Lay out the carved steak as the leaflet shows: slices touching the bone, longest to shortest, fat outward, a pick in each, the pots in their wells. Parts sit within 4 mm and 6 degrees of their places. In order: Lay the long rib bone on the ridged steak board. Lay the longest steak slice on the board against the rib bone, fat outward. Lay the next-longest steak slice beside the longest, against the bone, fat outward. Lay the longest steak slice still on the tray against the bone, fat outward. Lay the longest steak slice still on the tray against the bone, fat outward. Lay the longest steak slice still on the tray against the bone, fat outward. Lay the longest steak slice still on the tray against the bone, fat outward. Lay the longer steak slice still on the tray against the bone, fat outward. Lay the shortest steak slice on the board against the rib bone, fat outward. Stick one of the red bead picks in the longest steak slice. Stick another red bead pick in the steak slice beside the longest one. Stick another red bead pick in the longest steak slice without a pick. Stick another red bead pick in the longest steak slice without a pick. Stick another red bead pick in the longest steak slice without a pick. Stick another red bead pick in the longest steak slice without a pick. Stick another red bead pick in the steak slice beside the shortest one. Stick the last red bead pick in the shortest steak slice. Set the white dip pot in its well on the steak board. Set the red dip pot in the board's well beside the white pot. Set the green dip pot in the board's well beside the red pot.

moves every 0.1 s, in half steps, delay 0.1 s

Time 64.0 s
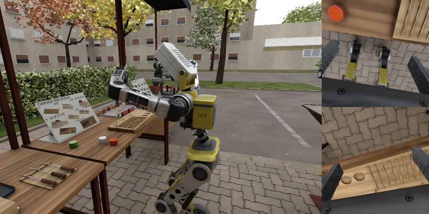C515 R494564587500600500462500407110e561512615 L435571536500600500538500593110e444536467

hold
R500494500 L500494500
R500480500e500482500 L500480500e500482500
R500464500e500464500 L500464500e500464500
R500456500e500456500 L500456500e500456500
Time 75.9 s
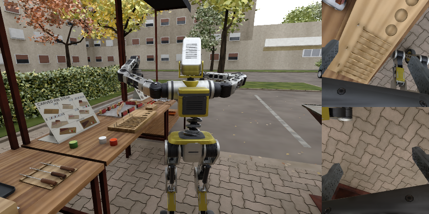C515 R581584608500600500467500594110e651538594 L442552643500600500600500500110e431526577

B562500499
B565500499
B568500499
B570500499
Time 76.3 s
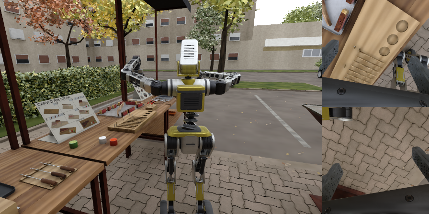C515 R581584634500600500467500594110e651538620 L443552670500600500600500499110e431526604

B572500499
B573500499
B573500499
B572500499
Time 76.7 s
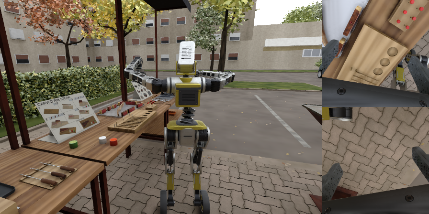C515 R582584665500600500467500594110e652538651 L443552701500600500600500499110e432526636

B570500499
B569500500
B567500500
B564500499
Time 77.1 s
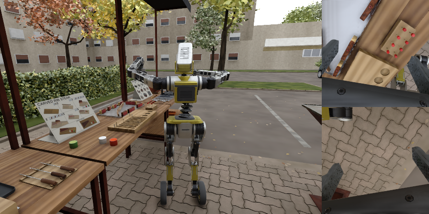C515 R582584696500600500467500595110e652538682 L444552732500600500600500499110e432526667

B559500499
B555500499
B551500499
B546500499
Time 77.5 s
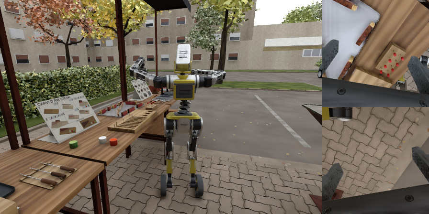C515 R583584722500600500468500595110e653538708 L445552759500600500600500499110e433526694

B539500500
B533500500
B527500500
B521500500
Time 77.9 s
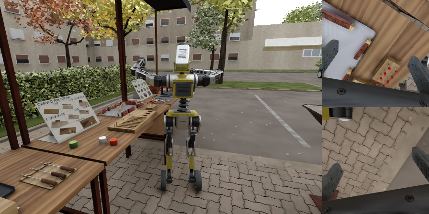C515 R583584740500600500468500595110e653538725 L445552777500600500600500499110e433526711

B514500500
B507500500
B502500501
B500500504
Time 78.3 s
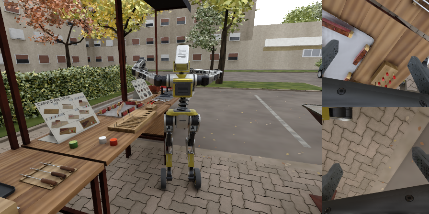C515 R583584747500600500468500595110e653538732 L445552784500600500600500498110e433526718

B500500509
B500500514
B500500519
B500500524
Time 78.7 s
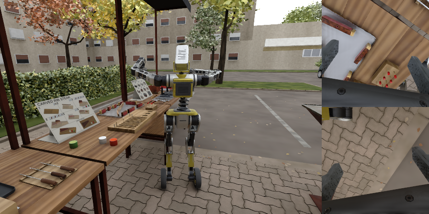C515 R581584748500600500465500594110e652538734 L442552781500600500600500501110e432526715

L497500499 B500500528
B500500532
L499500498 B501500536
B501500541
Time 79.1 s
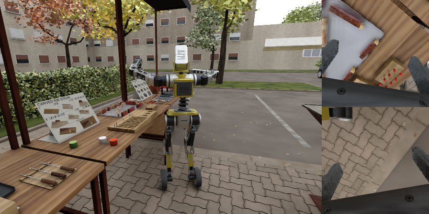C515 R574584750500600500458500591110e646538743 L433552771500600500600500509110e428526705

R498500501 B500500545
B499500549
L499500498 B500500553
B500500557
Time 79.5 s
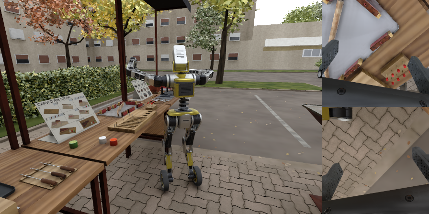C515 R563584753500600500446500584110e634538755 L420552755500600500597500522110e424526689

B500500560
B500500563
B500500567
L500500500 B500500570
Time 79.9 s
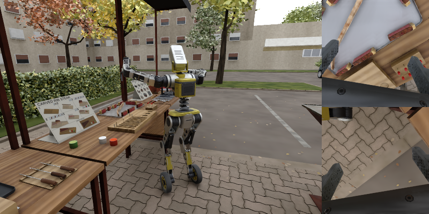C515 R547584754500600500432500573110e617538769 L406552730500600500592500540110e421526666

L499500498 B500500572
B500500575
B500500577
B500500579
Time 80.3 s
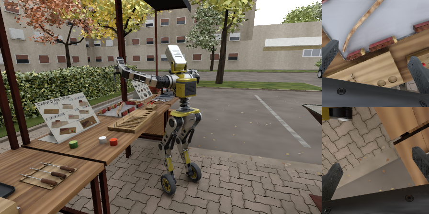C515 R528584752500600500418500557110e593538782 L395552698500600500581500559110e424526638

B500500581
B500500583
B500500584
B500500585
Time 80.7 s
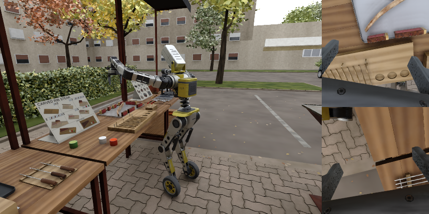C515 R507584744500600500406500535110e563538789 L392552660500600500564500576110e435526609

B500500586
B500500587
R499500498 B500500587
B500500587
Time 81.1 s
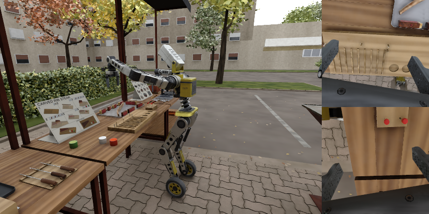C515 R488584731500600500400500510110e531538789 L398552620500600500543500591110e453526582

R500500500 B500500587
B500500587
B500500587
B500500585
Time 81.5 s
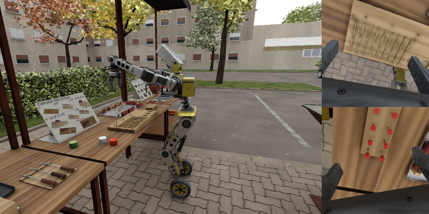C515 R473584713500600500401500483110e499538780 L416552582500600500517500598110e478526560

B500500584
B500500583
B500500581
B500500579
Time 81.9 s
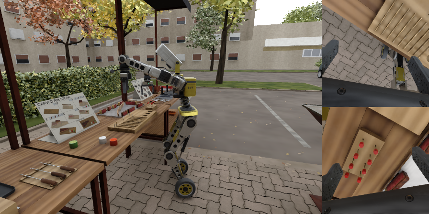C515 R464584693500600500409500459110e471538764 L441552551500600500492500600110e507526546

B500500577
B500500575
B500500572
B500500569
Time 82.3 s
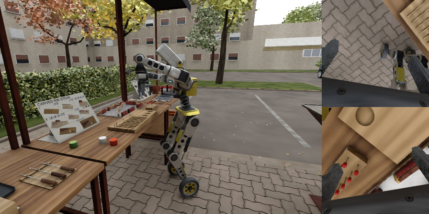C515 R460584672500600500421500439110e451538743 L471552529500600500469500595110e536526540

B500500566
B500500563
B500500560
B500500556
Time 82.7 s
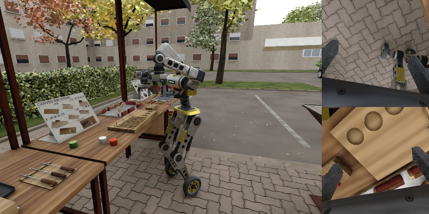C515 R460584654500600500435500424110e437538722 L500552517500600500450500587110e562526540

L498500501 B500500553
B500500549
B500500545
B500500540
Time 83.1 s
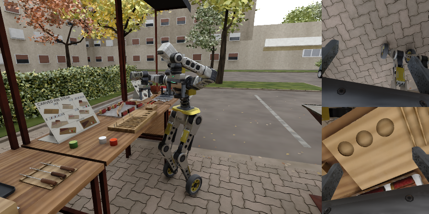C515 R463584640500600500448500414110e429538703 L524552511500600500437500578110e582526544

R498500501 B500500536
B500500532
B500500528
R501500502 B500500523
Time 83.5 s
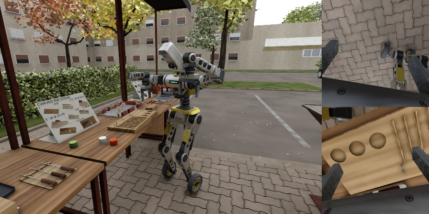C515 R466584631500600500458500409110e426538690 L542552509500600500429500570110e595526548

L498500501 B500500518
L496500500 B500500513
B500500509
hold
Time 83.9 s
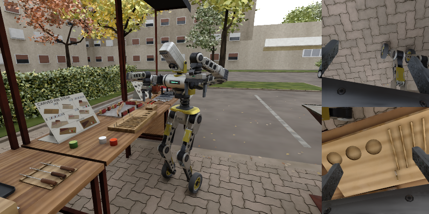C515 R469584626500600500463500407110e425538683 L550552509500600500425500566110e602526551

hold
hold
R488492511500504500460
R475484526500510500460
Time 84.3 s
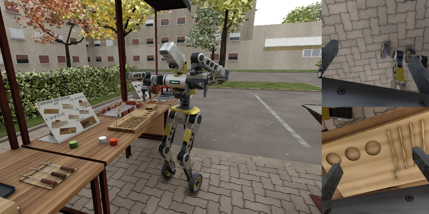C515 R469584626500600500464500407110e424538682 L551552509500600500424500565110e602526551

R454486549500520500460
R433492568500528500466
R417496584500534500500
R409500594500536500500
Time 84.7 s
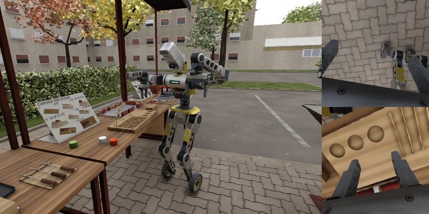C515 R459581636500600500452500412037e424539698 L551552509500600500424500565110e602526551

R408500597500538500500
R406500598503538501500
R406500598503538501500
R404502599501540502500
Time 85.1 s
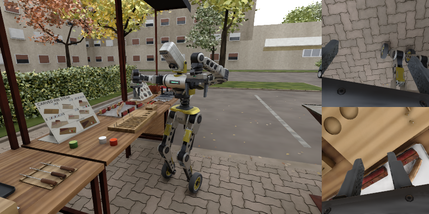C515 R440581656500600499429500429038e431544726 L551552509500600500424500565110e602526551

R404500599501540502500
R403500597500538500500
R403500597500538500500e538510543
R403500597503540501500e528512528
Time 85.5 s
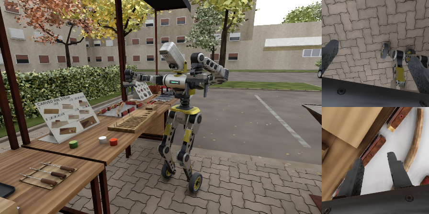C515 R419581678500600499412500453038e443547743 L551552509500600500424500565110e602526551

R403500597503538501500e516508516
R404500594501538502500e509504508 Le502500499
R414502586501536502500
R425504575501530502500
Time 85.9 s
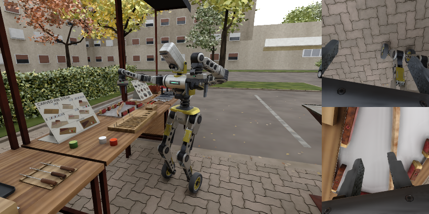C515 R399581699501600499402500480038e447549747 L551552509500600500424500565110e602526551

R447512551503520501500
R468516528503512501500
R484512512
hold
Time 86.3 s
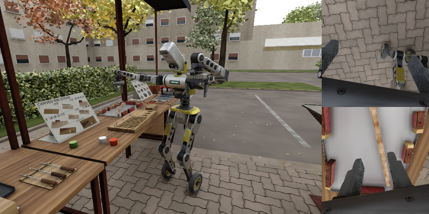C515 R388583711501600500400501497038e447548747 L551552509500600500424500565110e602526551

hold
hold
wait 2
R499500498
hold
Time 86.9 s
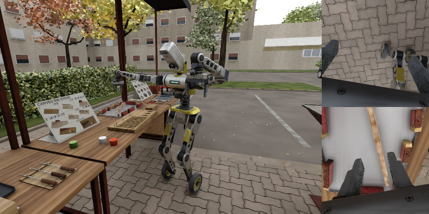C515 R387584711500600500400500497038e447548747 L551552509500600500424500565110e602526551

hold
hold
R500514500
R500534500
R500558500
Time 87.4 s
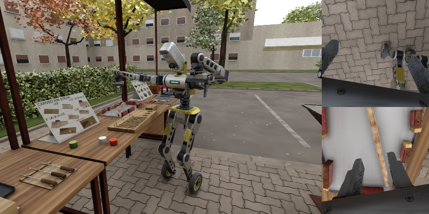C515 R387585711500600500400500497038e447548747 L551552509500600500424500565110e602526551

R500576500
R500590500
R500598500
R500594500e500506500 Le500498500
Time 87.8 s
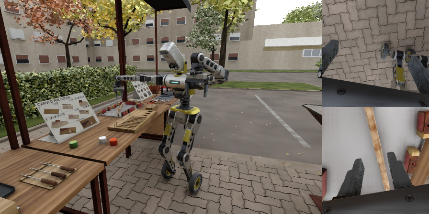C515 R387600711500600500400500497038e448548748 L551552509500600500424500565110e602526551

R500584500e495506496
R499568498e496504493
R502552499
R500536500
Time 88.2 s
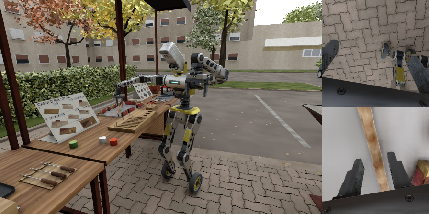C515 R387619711501600500400501497038e447549747 L551552509500600500424500565110e602526551

R501526502
R500514500
hold
hold
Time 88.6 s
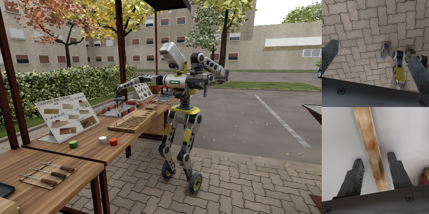C515 R387625711500600500400500497038e446549746 L551552509500600500424500565110e602526551

hold
R500500500498500501462
hold
R500500500500500500500
hold
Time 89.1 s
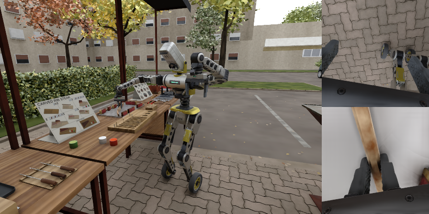C515 R387625711500600499400500497015e446549746 L551552509500600500424500565110e602526551

R500490500
R500474500
R499446498
R501420497
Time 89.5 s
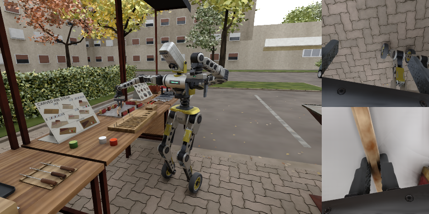C515 R387623711500600500400500497016e447549747 L551552509500600500424500565110e602526551

R506408487500490500500
R514412464500472500500
R522434441500452500500
R528464424500438500500
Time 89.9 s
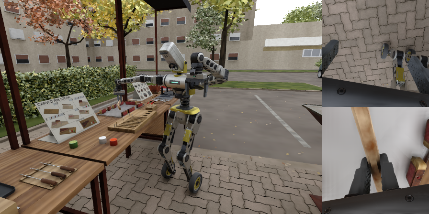C515 R388605708500600500401500487016e448548748 L551552509500600500424500565110e602526551

R530488416499432498500
R534496414499432498500
R533496412497430499500
R533498412498430501500
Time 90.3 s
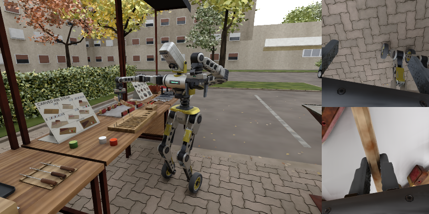C515 R394601690500600500419500442016e443548743 L551552509500600500424500565110e602526551

R534498414500432500500
R534498414500432500500
R532496415499430498500
R532496415499430498500e466492445 Le500498500
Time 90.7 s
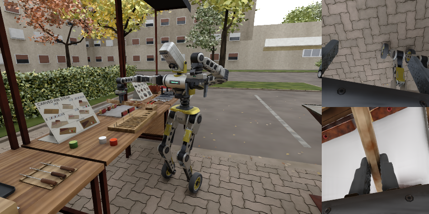C515 R401601671499600500460500408016e436548735 L551552509500600500424500565110e602526551

R534498414500432500500
R532496415500432500500
R533498417500430500500
R532498415500430500500
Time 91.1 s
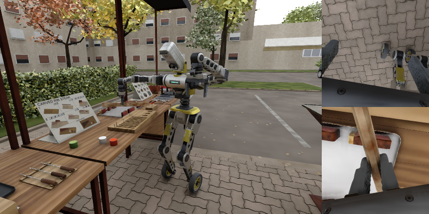C515 R408601653500600500512500401016e429546722 L551552509500600500424500565110e602526551

R534498414500432500500
R534496414499432498500e483492422
R532496415500430500500e486494420
R532496415498430501500e492494422
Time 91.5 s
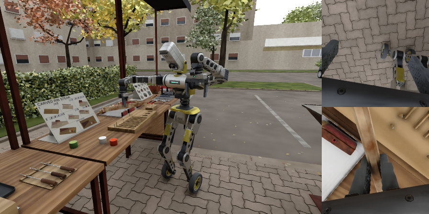C515 R415601634500600500561500421016e424546706 L551552509500600500424500565110e602526551

R531506418498434501500
R528518424500440500500
R523526443500454500500
R511532471500476500500
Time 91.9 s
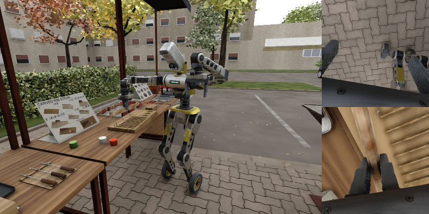C515 R422603616500600500592500460016e423546688 L551552509500600500424500565110e602526551

R502526492
R502512499500500500500
hold
R501496502
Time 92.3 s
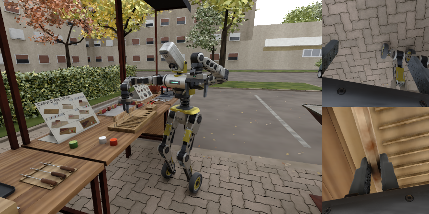C515 R423609612500600500596500470016e424548684 L551552509500600500424500565110e602526551

hold
R500502500
R502510499
R502516499
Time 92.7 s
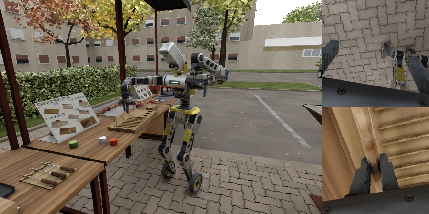C515 R423609612500600500595500470016e424548684 L551552509500600500424500565110e602526551

R499516498
R499514498
R500512500
R501514502
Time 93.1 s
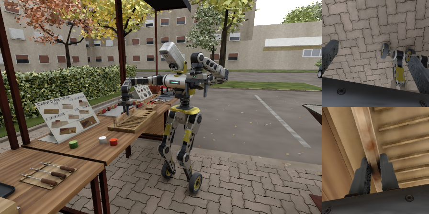C515 R423613612500600500595500470016e424550684 L551552509500600500424500565110e602526551

R500516500
R500518500
R502516499
R502510499
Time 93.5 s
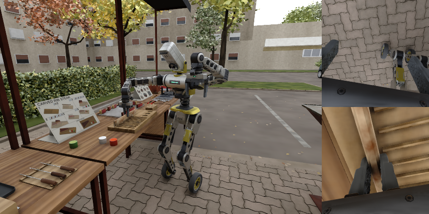C515 R424617612500600500596500470016e424552684 L551552509500600500424500565110e602526551

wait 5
R501498502
hold
hold
hold
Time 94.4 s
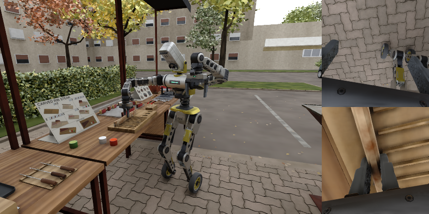C515 R424618612500600500595500470016e424552683 L551552509500600500424500565110e602526551

R500500500500500500518
hold
hold
hold
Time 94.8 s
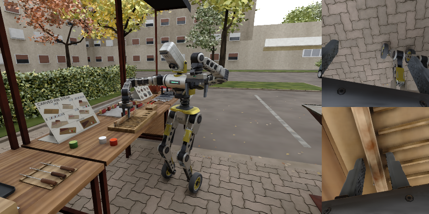C515 R424618612500600500595500470034e424552683 L551552509500600500424500565110e602526551

R501490502
R501472502
R500450504498504501500
R499428514500512500500
R496432537500530500500
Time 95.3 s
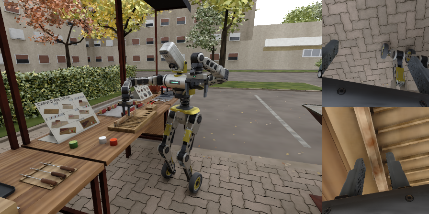C515 R424612612500600500595500469034e424550684 L551552509500600500424500565110e602526551

R492460562500554500500e498478561
R492488578500568500500
R491498581500570500500
R489500582502570499500
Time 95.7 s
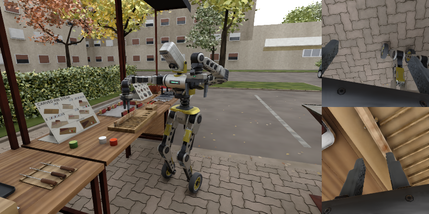C515 R423603624499600499579500438034e423546697 L551552509500600500424500565110e602526551

R490500584502572499500
R492500583500572500500
R491500581500572500500
R491500581499572498500
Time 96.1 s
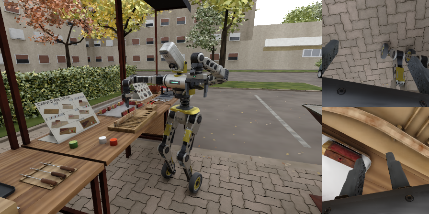C515 R421603642499600500536500407034e426547714 L551552509500600500424500565110e602526551

R492500583500572500500
R492500583502570499500
R491500581502570499500
R491500581500572500500
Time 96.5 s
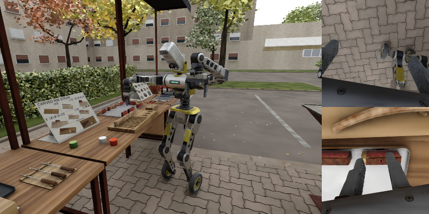C515 R419603660499600500483500401034e434547731 L551552509500600500424500565110e602526551

R489500582500572500500
R490500584500570500500
R492500583502570499500e554508554 Le500500500
R491500581502572499500
